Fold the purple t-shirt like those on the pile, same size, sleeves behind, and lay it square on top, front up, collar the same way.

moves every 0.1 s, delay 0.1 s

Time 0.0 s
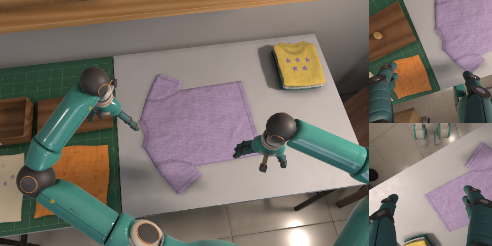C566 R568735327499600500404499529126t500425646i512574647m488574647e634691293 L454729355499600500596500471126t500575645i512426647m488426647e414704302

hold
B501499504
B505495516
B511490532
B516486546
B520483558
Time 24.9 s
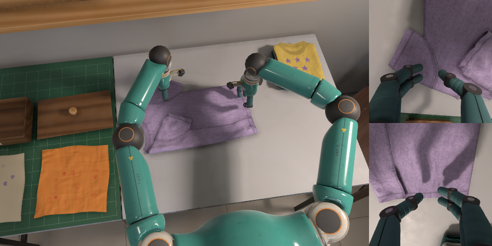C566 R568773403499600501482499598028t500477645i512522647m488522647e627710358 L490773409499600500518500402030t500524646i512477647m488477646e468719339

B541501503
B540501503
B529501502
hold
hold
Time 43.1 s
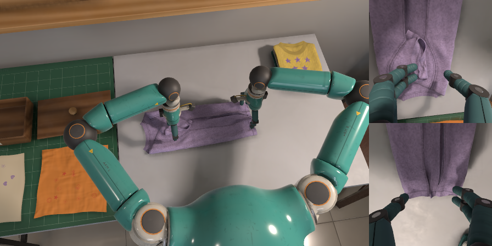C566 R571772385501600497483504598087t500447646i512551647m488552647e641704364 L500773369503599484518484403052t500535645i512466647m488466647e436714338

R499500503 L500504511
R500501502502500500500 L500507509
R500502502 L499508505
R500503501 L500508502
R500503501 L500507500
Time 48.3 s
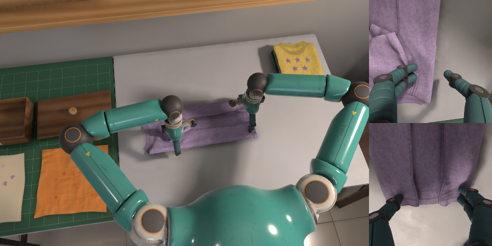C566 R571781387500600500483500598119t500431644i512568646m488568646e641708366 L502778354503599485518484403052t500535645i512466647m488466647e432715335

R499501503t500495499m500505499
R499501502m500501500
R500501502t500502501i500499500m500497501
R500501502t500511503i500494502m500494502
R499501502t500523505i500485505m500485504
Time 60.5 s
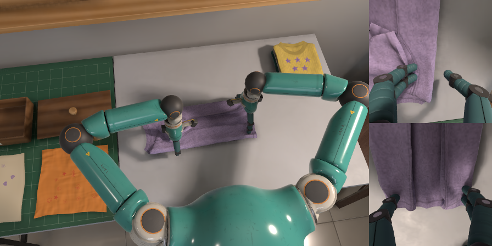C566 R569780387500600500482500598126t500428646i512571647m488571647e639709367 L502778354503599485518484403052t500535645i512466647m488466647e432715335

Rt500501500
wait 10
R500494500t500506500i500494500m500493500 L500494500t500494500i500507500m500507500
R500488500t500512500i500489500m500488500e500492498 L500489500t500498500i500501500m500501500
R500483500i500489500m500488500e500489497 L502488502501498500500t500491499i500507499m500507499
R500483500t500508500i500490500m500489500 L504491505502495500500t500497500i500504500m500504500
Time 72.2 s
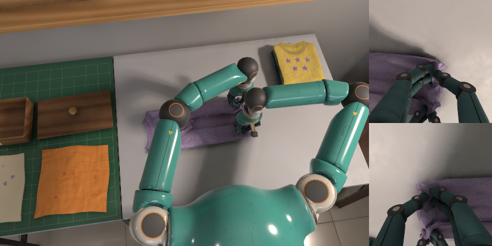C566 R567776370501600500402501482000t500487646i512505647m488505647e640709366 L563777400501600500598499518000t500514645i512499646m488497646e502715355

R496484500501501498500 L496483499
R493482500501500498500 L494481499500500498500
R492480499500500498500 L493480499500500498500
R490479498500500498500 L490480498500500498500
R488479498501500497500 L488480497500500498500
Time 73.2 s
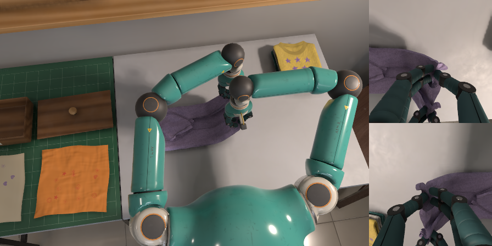C566 R555755368510599502402510482000t500487646i512505647m488505647e623697370 L550756397509600502598490518000t500514645i512499646m488497646e483704354

R478485496500500498500 L478485497500500497500
R478487496500500498500 L478487497
R479488496500500498500 L478489496500500498500
R479490497501500498500 L479490496
R480492497 L480492497500500498500
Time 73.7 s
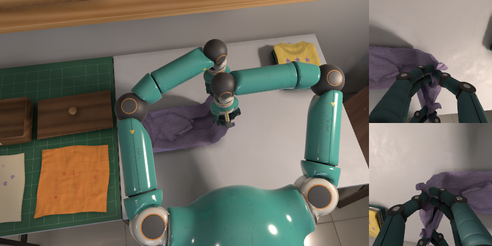C566 R543747366514599502403514482000t500487646i512505647m488505647e609693371 L538749396514599502597486518000t500514645i512499646m488497646e470702352

R482494497500500499500 L482493497
R484495497500500499500 L484495497500500499500
R486496498501500498500 L487496498500500499500
R489497498 L489498498500500499500
R494499499 L493499499
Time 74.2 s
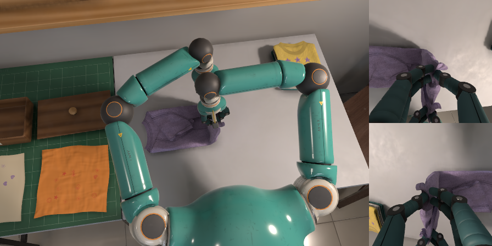C566 R535745365517599503403517483000t500487646i512505647m488505647e600692371 L531746394516599502597484518000t500514645i512499646m488497646e463701350

R498500500
hold
R500500500
hold
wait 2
R495498499 L495497499501500499500
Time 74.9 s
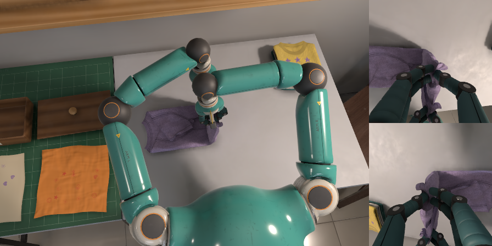C566 R534745365517599503403517483000t500487646i512505647m488505647e599691371 L530746394516599502597484518000t500514645i512499646m488497646e461701349

R489496499500500499500e488495497 L490495499501501498500
R485495498e483494496 L485495498
R484497498500500498500 L484497497501500499500
R483499497 L482498497501500498500
R480499496500500498500 L480499497500500498500
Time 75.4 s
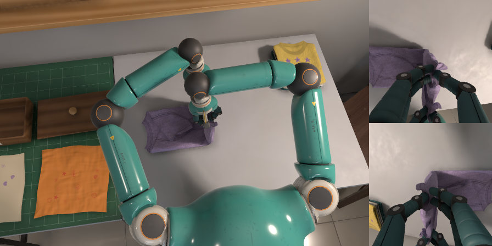C566 R528743364519598503403519483000t500487646i512505647m488505647e590690369 L523744393519598504597481517000t500514645i512499646m488497646e453701346

R478500496 L478500497500500498500
R476502496501500498500 L477501496500500498500e479501488
R475503496501500498500 L475503496500500498500e477502486
R474504496501500498500 L474504496500500498500e478503486
R474506496501500498500 L474506496500500498500
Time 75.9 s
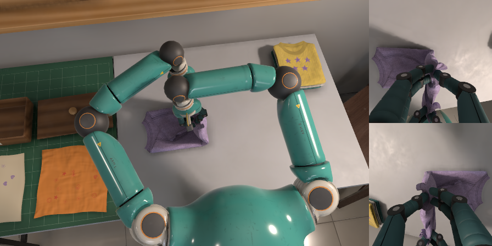C566 R515744362522597504404523483000t500487646i512504646m488505647e575691366 L511745391522597504596477517000t500514645i512499646m488497646e442703340

R474508495501500498500 L474509495500500498500
R474510495500500498500 L474510495501500497500
R475512496500500497500e472506486 L474512496501500497500
R477515496501500497500 L476514496500500497500
R478516496501499498500 L478515497500500497500
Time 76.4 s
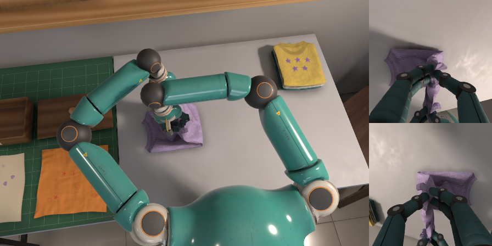C566 R501749360527596504405528483000t500487646i512504646m488505647e559695359 L497750389527596505595472517000t500514645i512499646m488497646e430707331

R480517496501500498500 L480517497501500498500
R481518497501500498500 L482518497501500498500
R484519497500500498500 L484519497500500498500
R487519498500500498500 L486519498500500498500
R489518498501500498500 L489519499500500498500
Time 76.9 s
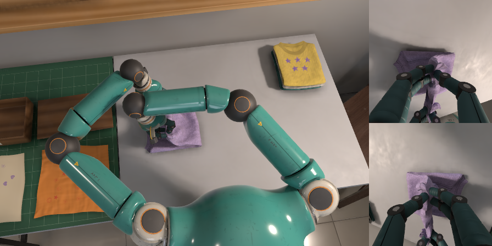C566 R491759358531595505407532483000t500487646i512504646m488505647e547703353 L487760388531595506593468517000t500514645i512500646m488497646e423713325

R491518498501500498500 L491518499501500498500
R493517499501500498500 L493517499501500498500
R495516499 L494516499501500498500
R496515499500499499500 L496515499500500498500
R497514500500500499500 L497514499
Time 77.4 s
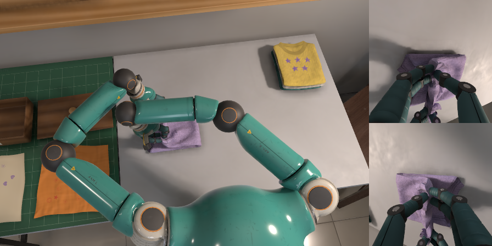C566 R487768358535594506408535484000t500487646i512504646m488505647e541709349 L483769387535593507592464516000t500514645i512500646m488497646e420717321

R498512500500500499500 L498512500500500499500
R499509500500500499500 L499510500e499501499
R500505499 L500505500e500498500
R500502500
L500500500
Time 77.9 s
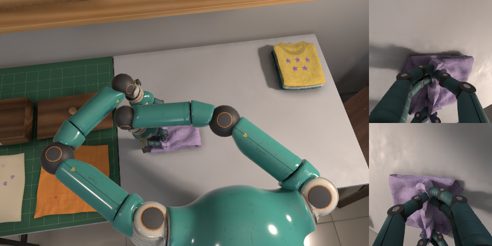C566 R487773357536593506408537483000t500487646i512504646m488505647e540713348 L482774387536593507592463516000t500514645i512500646m488497646e420718321

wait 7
Rt500534479 Lt500469482i500523485m500523486
Rt500524486i500486491m500483490 Lt500478488i500513491m500513492
Rt500501496i500508498m500507498 Lt500500497i500489499m500491499
Rt500482499i500524500m500523500 Lt500517501i500473501m500473501
Rt500478500i500528501m500527500 Lt500522501i500473501m500472501
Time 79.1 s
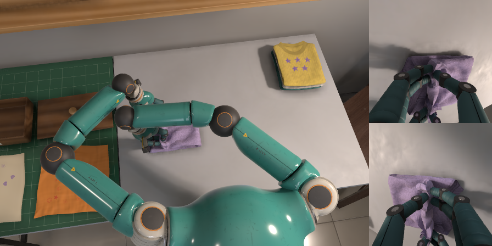C566 R487773357536593506408537483010t500485644i512512645m488512646e540712348 L482774387536593507592463516010t500516643i512490645m488488646e420718321

Rt500479501m500523500 Lt500520502i500476501m500477501
Rt500491500i500510500m500511500 Lt500508501i500488500m500490500
Rt500498500i500503500 Lt500502500
hold
Lt500499500
hold
R500500500500500502500 L500500500500500501500
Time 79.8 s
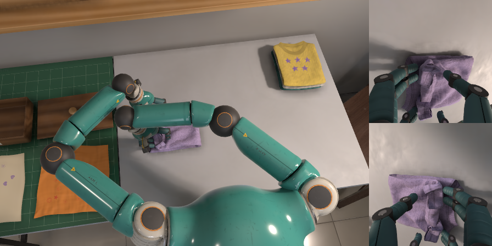C566 R487773357536593506408537483050t500466645i512533646m488533646e540712348 L482774387536593507592463516049t500534645i512468647m488467647e420718321

R501499500500500504500e509492508 L500500500500499504500
R502499501499500506500e513490512 L502499500499500507500
R502499500498500508500 L503498500498500508500
R502499500498500510500 L502499500498500510500
R502498500498500511500 L501499500498500511500
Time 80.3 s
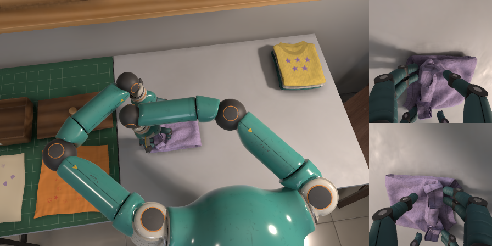C566 R487772357526596505405526483050t500466645i512533646m488533646e547708355 L483774387526596505595473517049t500534646i512467647m488467647e423716325

R502498500497500511500 L502498500498500511500
R502498500497500512500 L503498500498499512500
R503499500498500512500 L503499500497500512500
R503499500498500511500 L502499500497500511500
R502499501498500510500 L501499500498500510500
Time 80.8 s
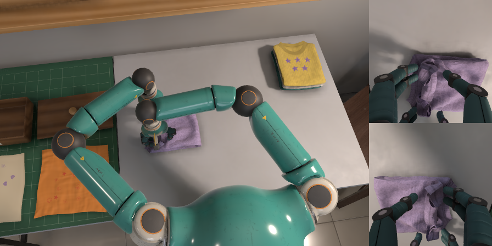C566 R488772357505600501402505482050t500466645i512533646m488533646e560707364 L483773387505600501598495518049t500534646i512467647m488467647e430713332

R501499501498500509500 L501499500499500509500
R501499500498500507500 L502499500499500508500
R501500500499500506500 L501500500499500506500
R501500500 L501500500499500503500
hold
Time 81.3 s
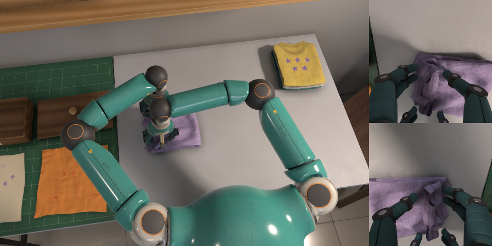C566 R488771357491600499402490482050t500466645i512533646m488533646e568708369 L483773387491600499598509518049t500534646i512467647m488467647e434712336

hold
hold
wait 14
R500503500500500501500 L500502500500500501500
R500505500e503500501 L500504500
R500506499499500501500e503500501 L499506499499500502500
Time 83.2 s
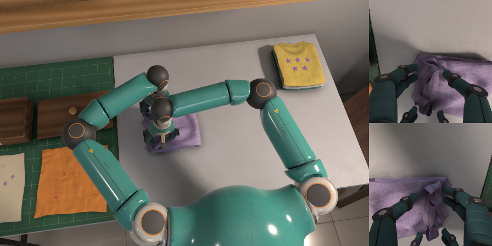C566 R488772357490599498402490482050t500466645i512533646m488533646e568708369 L484773387490599499598510518049t500534646i512467647m488467647e435712337

R499505499499500502500 L499505499499500502500
R498504499 L498503499
R498502499 L497502498
R495500498 L494501498
R492500498 L492501498
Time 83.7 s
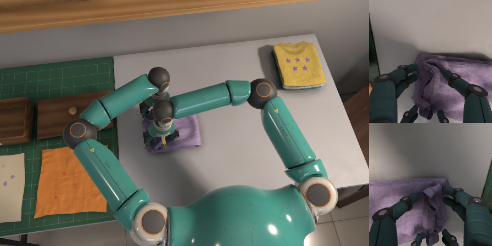C566 R487774357488599497402488482050t500466645i512533646m488533646e568709369 L482775386488599498598512518049t500534646i512467647m488467647e434713336

R490500498 L491501498
R489501498 L489501498
R488500498 L488501498
R487500497 L488501498
R488500497 L488500498
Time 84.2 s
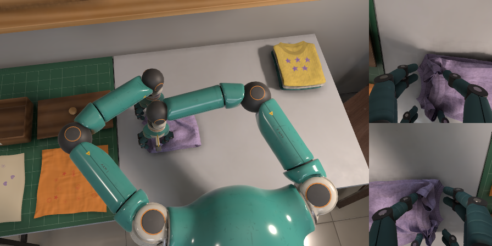C566 R481774356488599497402488482050t500466645i512533646m488533646e562710366 L477776385488599498598512518049t500534646i512467647m488467647e431713333

R489501498 L489500497e495496494
R489501498 L489501497
R489501498 L489501498
R490501498 L490502498
R490500498 L490500499
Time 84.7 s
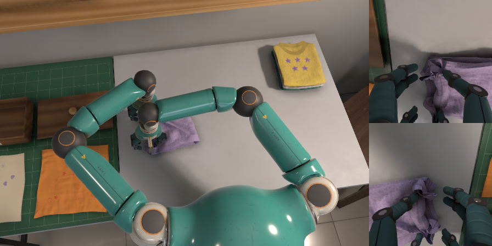C566 R475774354488599497402488482050t500466645i512533646m488533646e556711363 L471776384488599498598512518049t500534646i512467647m488467647e427712329

R491500498 L491500499
R491501498 L491501498
R491501498 L492501498
R492500499 L492500499
R493500499 L493500499
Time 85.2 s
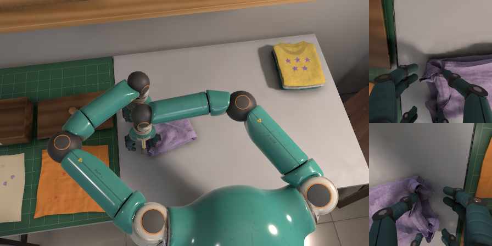C566 R470775353488599497402488482050t500466645i512533646m488533646e551713359 L466776383488599498598512518049t500534646i512467647m488467647e425712327

R494500499 L494501499
R495500499 L495501499
R496500499 L496500499
hold
L499500500
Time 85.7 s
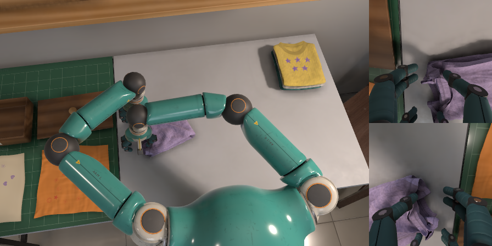C566 R468775353488599497402488482050t500466645i512533646m488533646e549713358 L463776382488599498598512518049t500534646i512467647m488467647e424712325

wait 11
Lt500500499
hold
hold
hold
Lt500500501
hold
hold
hold
R500496500500499499500
R501491500
R503488500501498498500
R505489501501497497500
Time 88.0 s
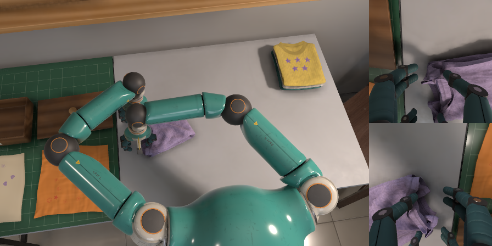C566 R468772353489599498402489481050t500466645i512533646m488533646e549711357 L463777382488599498598512518050t500534646i512467647m488467647e424712325

R506492502501497497500
R509496503502497498500
R514498504502497498500e509492506
R518499506502497497500
R521499508503497497500
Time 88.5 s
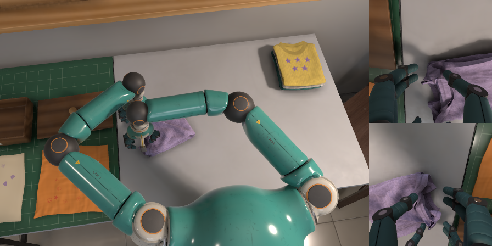C566 R474769355494600500403494475050t500466645i512533646m488533646e552708359 L463777382488599498598512518050t500534646i512467647m488467647e424712325

R523499508503496498500
R523500509502496498500
R523501509502496497500
R522503508502496498500
R520505508501495499500e519498510
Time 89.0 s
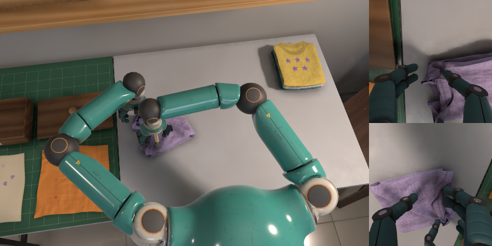C566 R486769359498600505405500468050t500466645i512533646m488533646e562706365 L463776382488599498598512518050t500534646i512467647m488467647e424712325

R516507507500495500500e515499508
R511509505499496500500
R506511503
R503512502
R502512501
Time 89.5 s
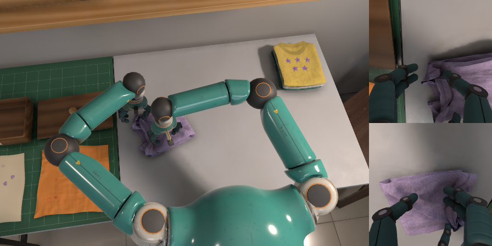C566 R492774362498600504407499462050t500466645i512533646m488533646e568708369 L463776382488599498598512518050t500534646i512467647m488467647e424712325

R501511500
hold
hold
R500500500
hold
hold
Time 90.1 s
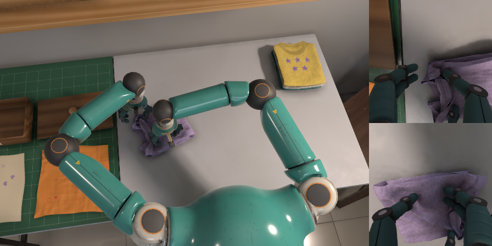C566 R493777362498600504407500462050t500466645i512533646m488533646e568710369 L463777382488599498598512518050t500534646i512467647m488467647e424712325

hold
R499501500
R499502500
R500502500
R500502500
R500502500
R500502500
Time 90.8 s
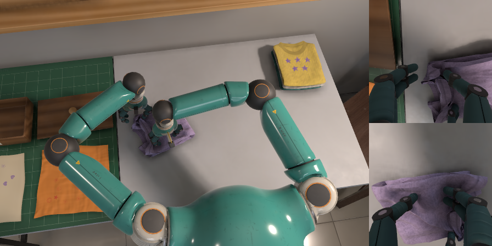C566 R493778362498600504407500462050t500466645i512533646m488533646e567710369 L463777382488599498598512518050t500534646i512467647m488467647e424713325

R500502500
R500502500
hold
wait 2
Rt500500501
hold
